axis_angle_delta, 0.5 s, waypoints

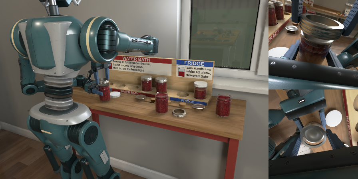R 321 12 134, -1 0 -100, 98 -19 -1, 72. L 319 -1 62, -10 -98 -18, -99 10 0, 67. Base. Camera -659 -739 531, 82 45 -36, 47 -88 -5

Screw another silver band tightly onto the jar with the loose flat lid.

right position: -0.1 -0.5 -1.1; gripper: 6.1
left position: 0.0 0.0 0.1; rotation: -0.99 -0.15 0.00 0.1; gripper: 5.7
